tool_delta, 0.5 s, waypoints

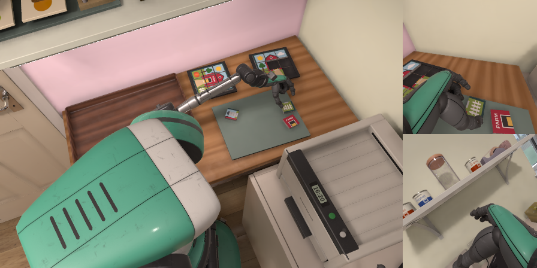R 364 718 48, 57 15 81, 81 -26 -52, 96, tips 15 -12 123, 21 106 124, 4 106 125, -13 107 122, -28 104 102. L 259 1037 735, 44 79 -43, -68 -1 -73, 41, tips 15 -8 125, 15 -85 125, 7 -43 74, -10 -40 66, -21 -39 60. Base. Camera 1096, -6 87 49, 100 7 0

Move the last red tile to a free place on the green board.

R500500500t500500500 L529543546477500533500t500500500i500499500m500500500r500500500l500500500 B500500500
